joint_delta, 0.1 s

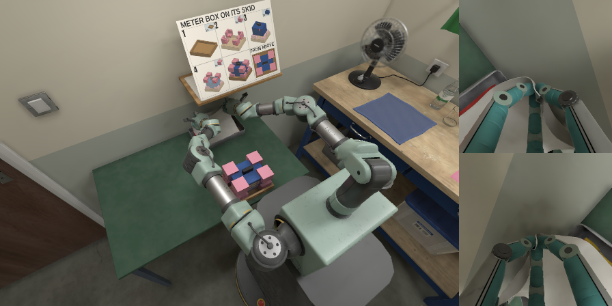R joints 95 10 -123 59 50 -44 -75, 826 -99 143, 88 0 -48, -48 0 -88, 0, tips 0 -7 148, 7 6 149, -6 6 148. L joints 94 9 -123 58 49 -45 -74, 825 95 131, 87 0 -49, 49 0 87, 1, tips 0 7 149, 6 -5 148, -8 -6 149. Torso joints 325. Base. Camera -19 373 993, 51 -30 -81, -51 -86 0

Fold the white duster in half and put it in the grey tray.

R485488500464561519432499t500513494i487490491m511491492 L491485489460569529433499t500487493i487509492m515509491 B500500500
